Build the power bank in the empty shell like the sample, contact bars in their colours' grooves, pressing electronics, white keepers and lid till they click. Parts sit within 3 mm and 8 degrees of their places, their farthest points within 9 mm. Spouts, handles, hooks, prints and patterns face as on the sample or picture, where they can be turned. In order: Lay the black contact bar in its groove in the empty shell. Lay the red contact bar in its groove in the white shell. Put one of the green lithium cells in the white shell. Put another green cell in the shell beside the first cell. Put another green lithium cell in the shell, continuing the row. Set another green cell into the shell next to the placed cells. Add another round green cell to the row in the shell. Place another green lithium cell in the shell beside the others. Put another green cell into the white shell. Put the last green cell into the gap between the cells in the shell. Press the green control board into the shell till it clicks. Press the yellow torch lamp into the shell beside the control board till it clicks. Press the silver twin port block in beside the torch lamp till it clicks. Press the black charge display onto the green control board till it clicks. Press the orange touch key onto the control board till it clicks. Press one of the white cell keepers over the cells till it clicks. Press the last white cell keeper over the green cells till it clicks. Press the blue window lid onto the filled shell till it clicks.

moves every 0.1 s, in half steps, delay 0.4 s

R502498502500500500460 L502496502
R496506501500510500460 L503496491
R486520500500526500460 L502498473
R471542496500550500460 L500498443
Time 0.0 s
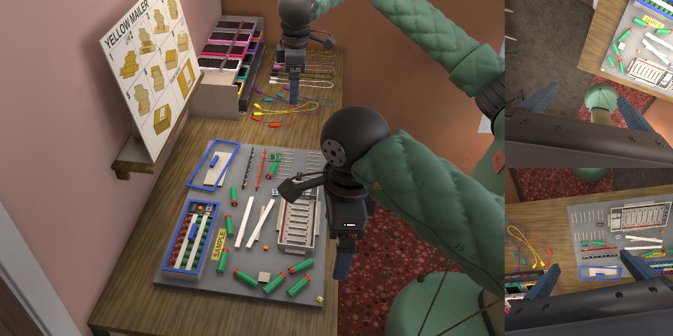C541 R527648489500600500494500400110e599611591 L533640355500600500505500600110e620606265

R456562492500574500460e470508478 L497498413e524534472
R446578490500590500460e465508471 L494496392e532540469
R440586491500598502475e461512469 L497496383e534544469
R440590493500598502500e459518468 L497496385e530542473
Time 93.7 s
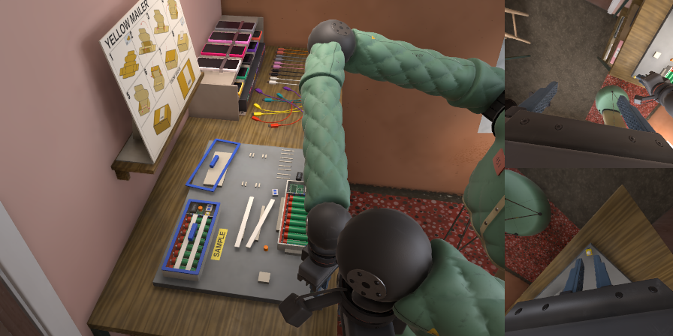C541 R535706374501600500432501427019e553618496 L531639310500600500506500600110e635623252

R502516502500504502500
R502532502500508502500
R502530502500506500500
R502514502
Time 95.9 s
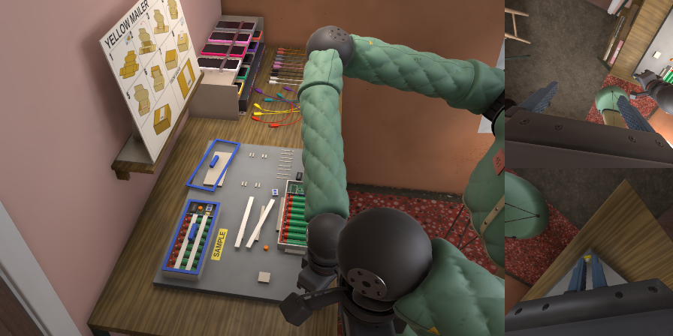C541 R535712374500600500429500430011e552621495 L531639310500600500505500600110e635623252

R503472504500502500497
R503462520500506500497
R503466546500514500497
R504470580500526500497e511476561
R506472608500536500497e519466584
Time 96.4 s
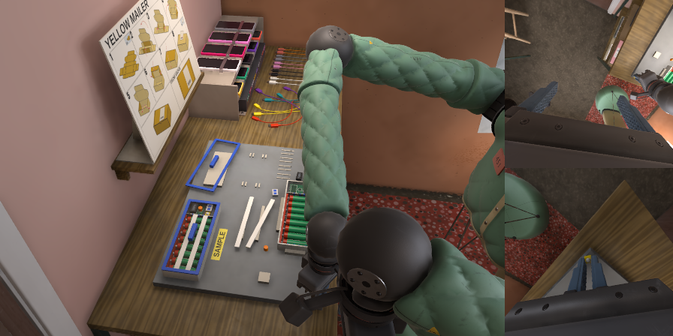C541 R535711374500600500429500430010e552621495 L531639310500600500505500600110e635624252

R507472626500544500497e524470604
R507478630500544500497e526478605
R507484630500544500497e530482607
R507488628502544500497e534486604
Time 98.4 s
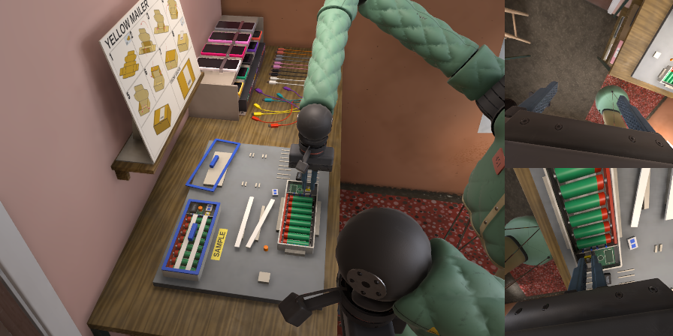C541 R538704454500600500402500518010e580606566 L531639310500600500506500600110e635624252

R502514502
R502520502
R502520502
R502514502
R502508502
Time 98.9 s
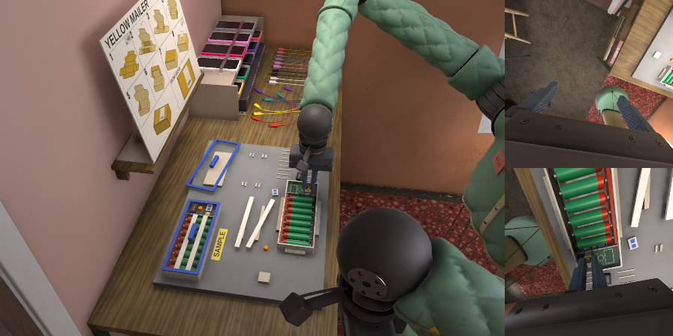C541 R538705454500600500402500518010e579606566 L531639310500600500505500600110e636624252

R502508502
R502516502
R502522502
R502528502
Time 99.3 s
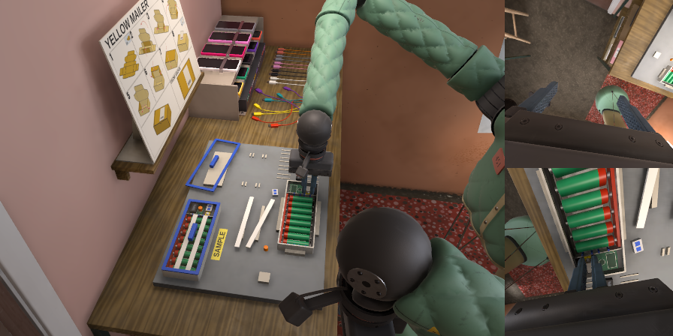C541 R538709454500600500402500518010e578608566 L531639310500600500505500600110e636624252

R503526504
R503526504
R503518504502500498500
R503504504
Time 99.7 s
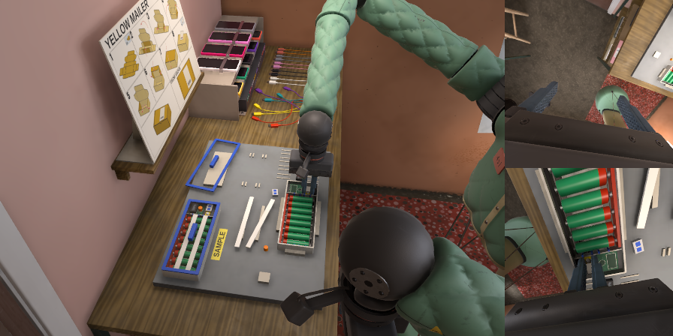C541 R538709454499600499402500518011e578609566 L531639310500600500505500600110e635624252

R502498502e495498491
R502496502500500500497
R504498501500500500497
hold
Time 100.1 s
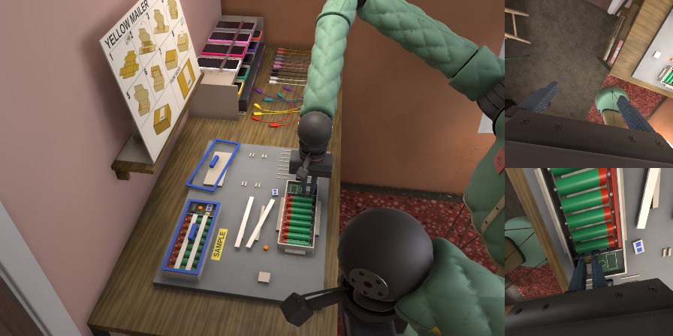C541 R538710454499600500402499518010e577609566 L531639310500600500505500600110e635624252

hold
R502498502
hold
hold
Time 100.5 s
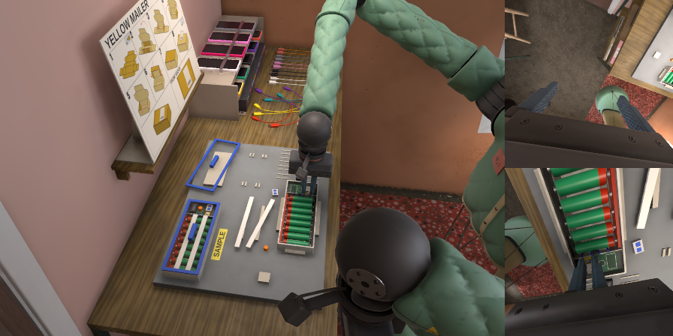C541 R538709454500600500402500518010e578608565 L531639310500600500505500600110e635624252

R502498502500500500510
R502498502500500500504
R502492502
R502480502
R502476502
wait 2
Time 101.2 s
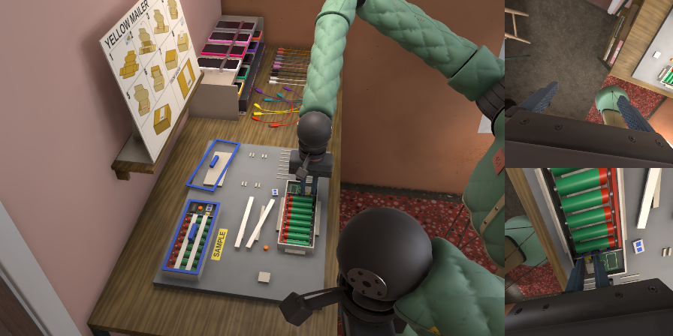C541 R538709454500600500402500518020e578608565 L531639310500600500505500600110e636624252

hold
hold
hold
R502496502500500500495
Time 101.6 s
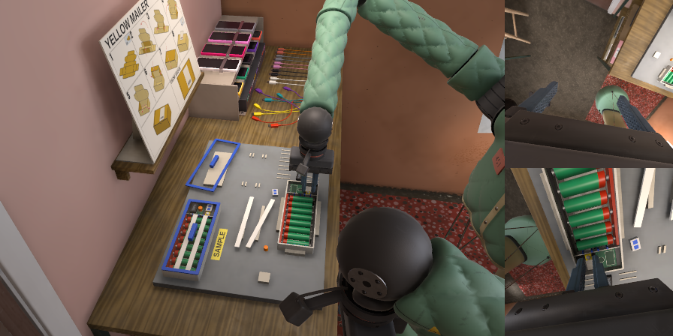C541 R538706454500600500402500518014e579607566 L531639310500600500505500600110e636624252

hold
R502496502500500500495
R502498502498500500497
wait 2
R502498502500500500497
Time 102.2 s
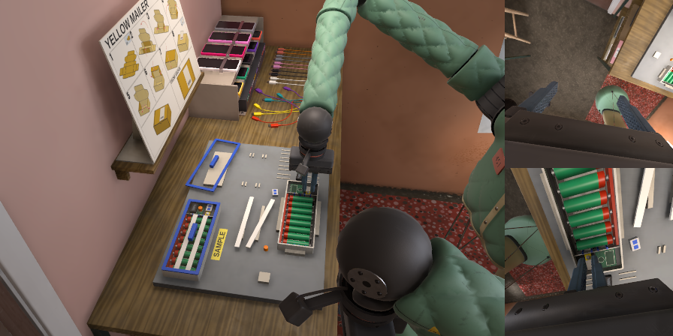C541 R538706454500600500402500518009e579607566 L531639310500600500505500600110e636624252

hold
hold
hold
R502502502
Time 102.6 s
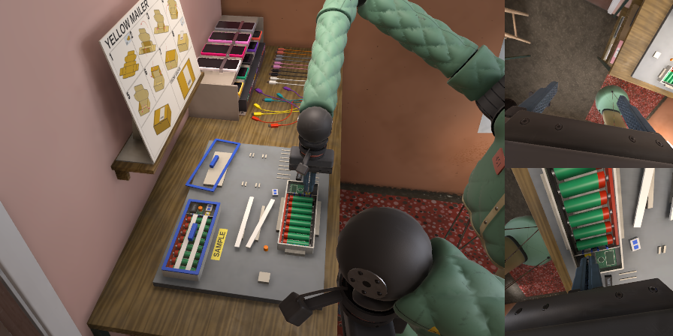C541 R538706454500600500402500518002e579607566 L531639310500600500505500600110e636624252

R502508502
R502514502
R502518502
R502526502
R502534502
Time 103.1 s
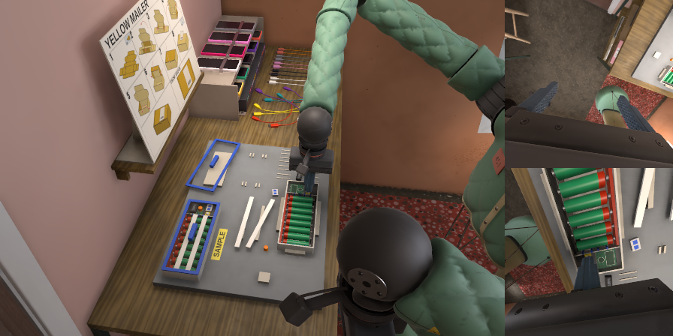C541 R538707454500600500402500518000e579607566 L531639310500600500505500600110e636624252

R502540502
R503540504
R502538502
R502524502e488508486
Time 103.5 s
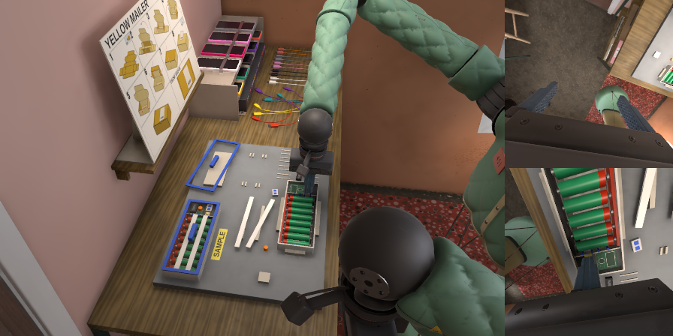C541 R538707454500600499402500518000e578608566 L531639310500600500505500600110e635624252

R502510502
R502496502502502500500
R502484502
R504482501
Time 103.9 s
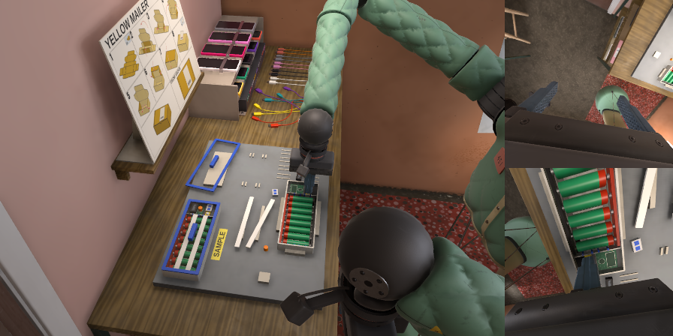C541 R538708454499600499402500518000e578609566 L531639310500600500506500600110e635624252

hold
hold
hold
R500482502500498500522
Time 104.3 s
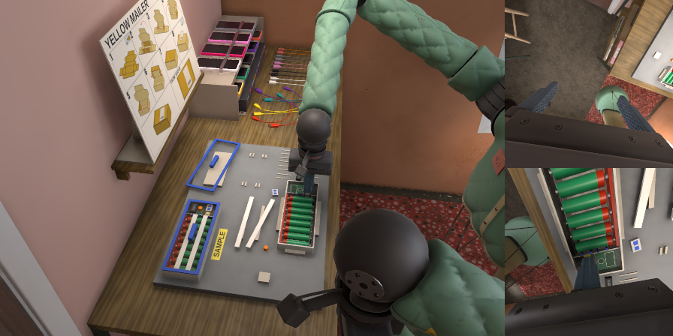C541 R538707454500600500402500519000e578607566 L530640310500600500505500600110e635624252

R494468503
R473470506500494500500
R449484508500488500500e484512488
R419500510500480500500e473526482
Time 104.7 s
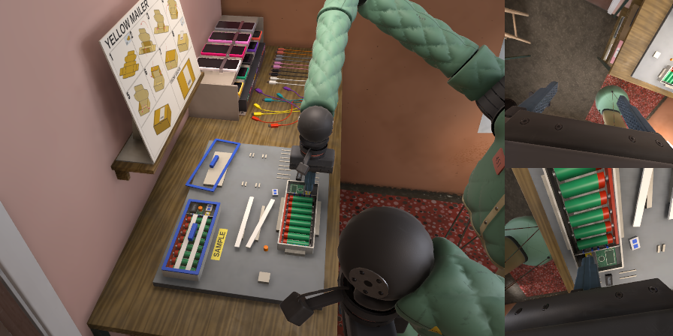C541 R538705454500600500402500519000e579607566 L531639310500600500505500600110e636624252

R405510512500478500500e466536477
R425520511500482500500e469536480
R454520507498488502500e475530483
R482512503
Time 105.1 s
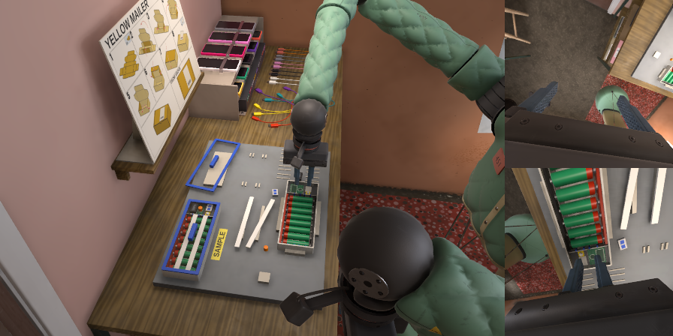C541 R532701455500600500401500514022e579606566 L531639310500600500505500600110e636624252

hold
R502496502
hold
hold
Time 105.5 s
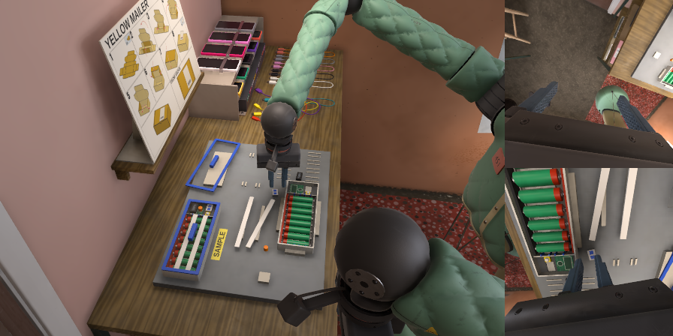C541 R516704457501600500400501501022e575612563 L530639310500600500505500600110e636624252

hold
R502512502
R502524502
R502530502
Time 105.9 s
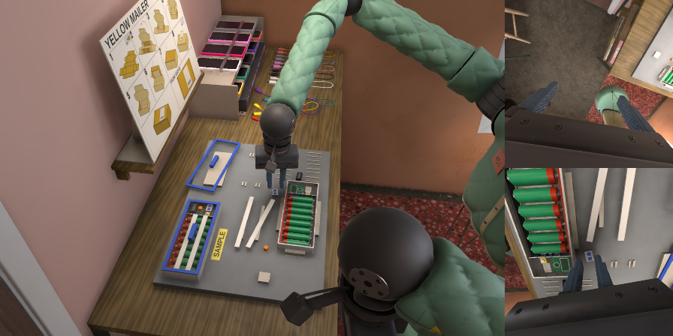C541 R516705457500600500400500500022e574613563 L531639310500600500505500600110e636624252

R502526502
R502518502
R502508502
hold
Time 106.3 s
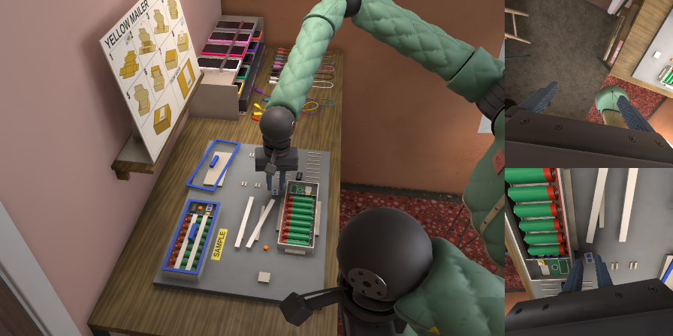C541 R515708457500600500400500500022e574614563 L531639310500600500505500600110e636624252

hold
R502496502500500500494
hold
R502498502
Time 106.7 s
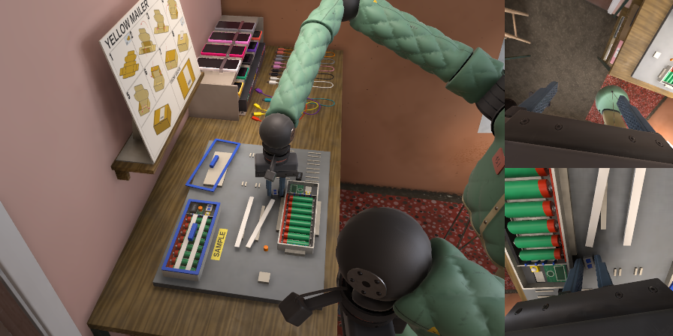C541 R515712457500600500400500500022e572616563 L531639310500600500505500600110e636624252

R502498502500500500494
hold
hold
R502494502
R502480502500500500495
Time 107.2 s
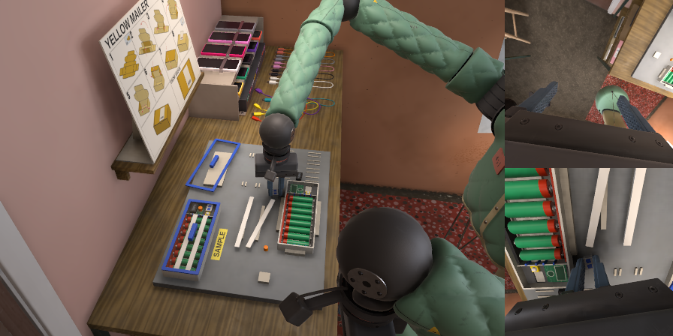C541 R515712457500600500400500500016e572616563 L531639310500600500505500600110e636624252

R502464502e501488492
R504450501e505480491
R512446502500502500500
R537460503500508500500
R563480505500514500500
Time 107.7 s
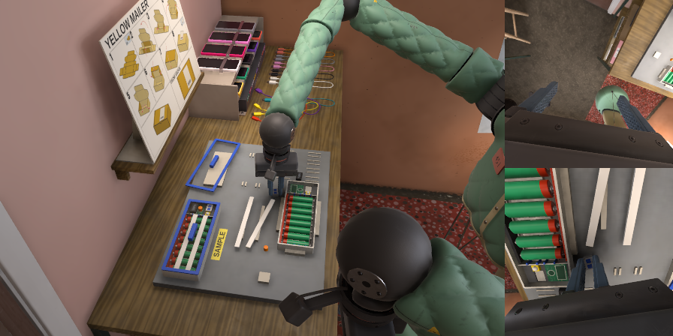C541 R515711457500600500400500500014e573616563 L531639310500600500505500600110e636624252

R586496505500520500500e516484514
R594502506500520500500e518484513
R578506505500516500500e511490508
R551510503500512498500
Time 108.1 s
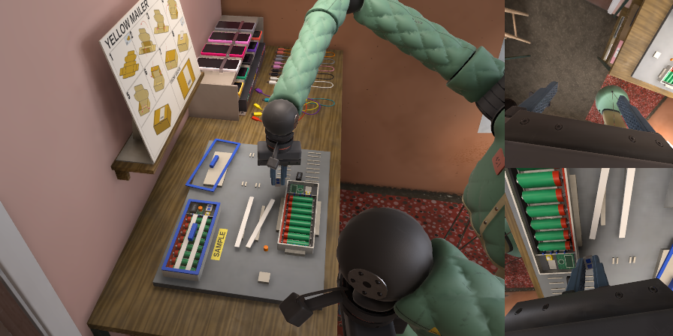C541 R519701457500600500400500503014e576610564 L531639310500600500505500600110e636624252

R525510502
R510510502
R502504502
hold
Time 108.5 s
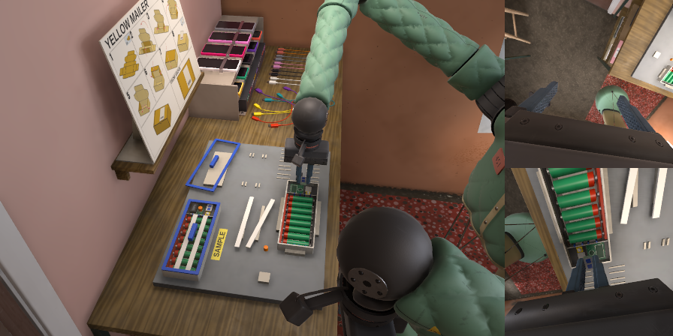C541 R536702458499600500401499516014e582606569 L531639310500600500505500600110e636624252

hold
hold
hold
R500498502
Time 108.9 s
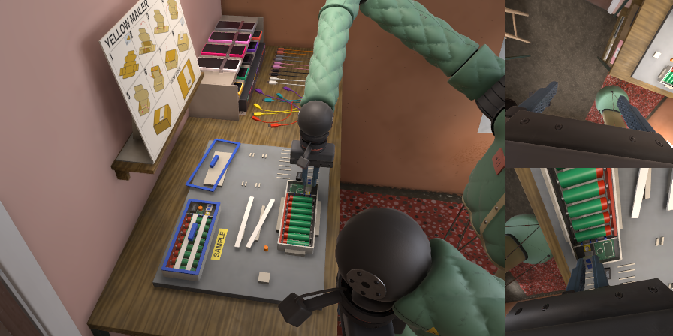C541 R539704458500600500402500519014e581606569 L530639310500600500505500600110e635624252

hold
hold
R502508502
R502518500
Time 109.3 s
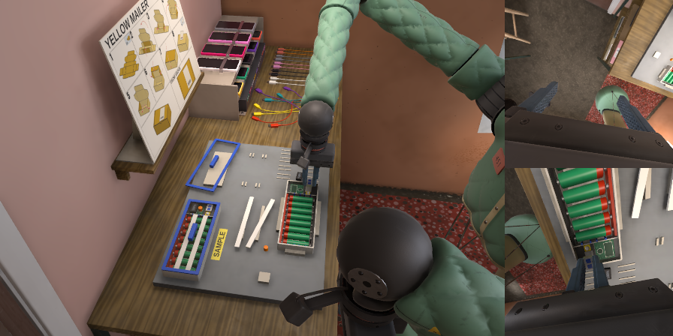C541 R539704458500600500402500519014e581606569 L531639310500600500505500600110e636624252

R500520502
R500516502
R502512502
R502510502
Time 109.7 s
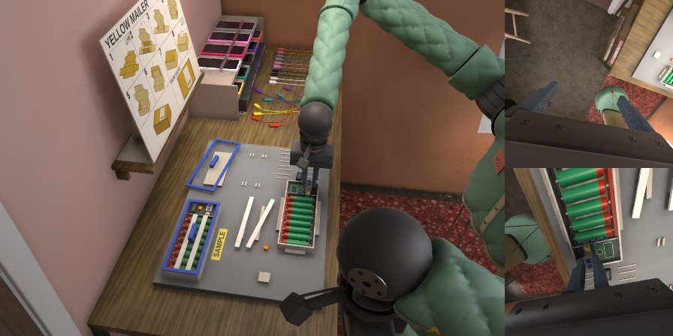C541 R539706458500600500402500519014e581607569 L531639310500600500505500600110e636624252

R503510504
R503518504
R503524504
R502526502
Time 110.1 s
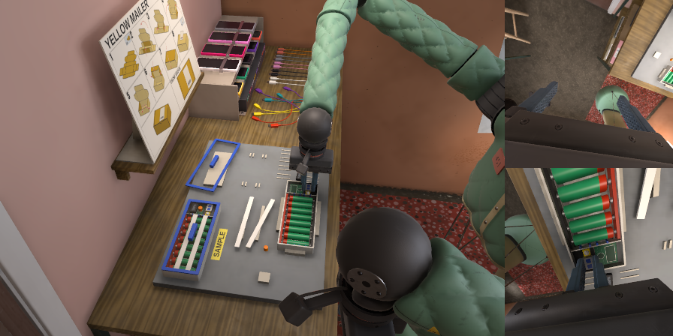C541 R539709458500600500402500518014e580609569 L531639310500600500505500600110e636624252

R502526502
R502524502e486512488
R504510501e493504491
R504498501
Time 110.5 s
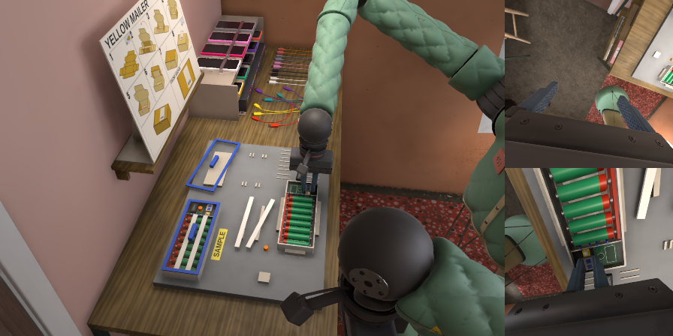C541 R539710458499600500402499519014e579610569 L531639310500600500505500600110e635624252

R504496501
hold
hold
hold
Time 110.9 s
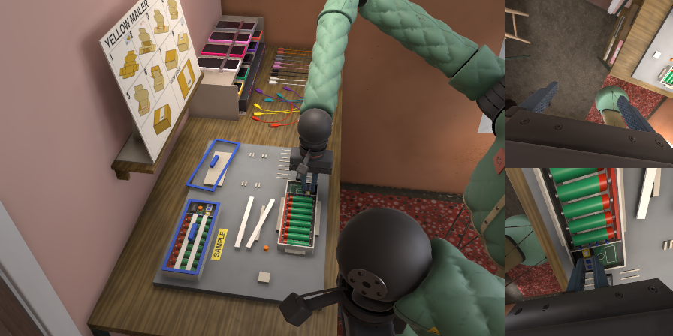C541 R539710458500600500402500519014e579609568 L531640310500600500505500600110e635624252

hold
hold
R502496502500500500510
R502496502500500500508
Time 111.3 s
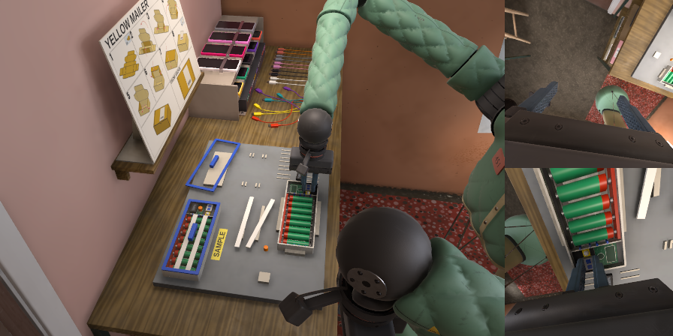C541 R539709458500600500402500519014e580609568 L531639310500600500505500600110e636624252

hold
hold
hold
hold
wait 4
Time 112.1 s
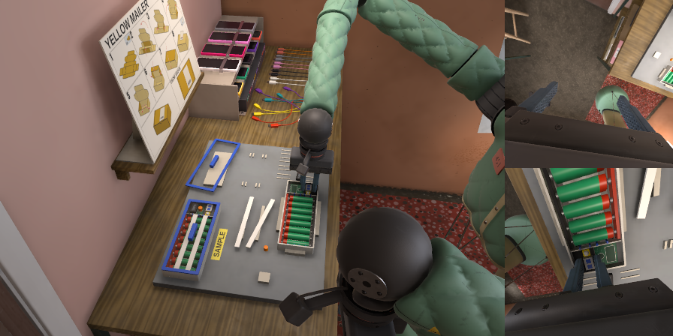C541 R539709458500600500402500519022e580608568 L531639310500600500505500600110e636624252

R502482502
R501466504
R498460516500502500500
R495468531500504500500
R486482557500506500500e523504535
R479498576500510500500e527514545
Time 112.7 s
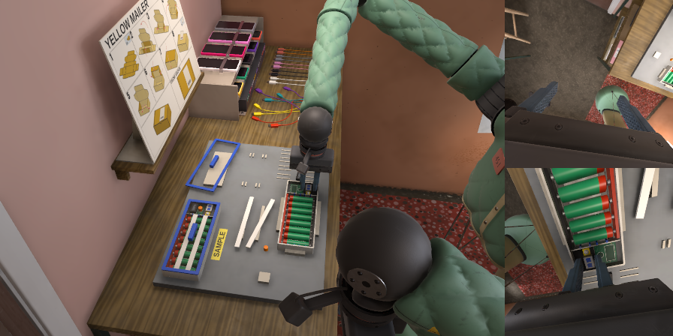C541 R539707458500600500402500519022e580608569 L531639310500600500505500600110e636624252

R481510565500510500500e517520536
R490516544e505520518
R496510517
R501502506
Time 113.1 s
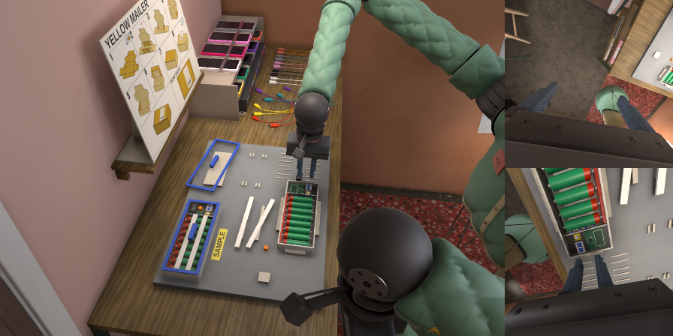C541 R536702466500600500402500522022e585607574 L531639310500600500505500600110e635624252

R502498502
hold
hold
hold
